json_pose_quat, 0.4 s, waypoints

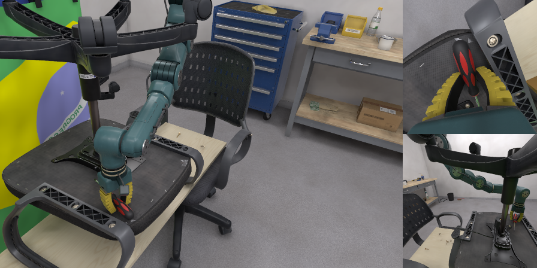R 76 -500 753, 0 0 -100, -30 -95 0, 26. Base. Camera 529 -955 1425, -34 76 -55, 89 45 7
{"arm": {"position": [0.076, -0.500, 0.753], "rotation": [0.002, 0.988, -0.153, 0.000], "gripper": 0.026}, "base": [0.000, 0.000, 0.000]}

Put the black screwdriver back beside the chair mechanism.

{"arm": {"gripper": 0.040}}
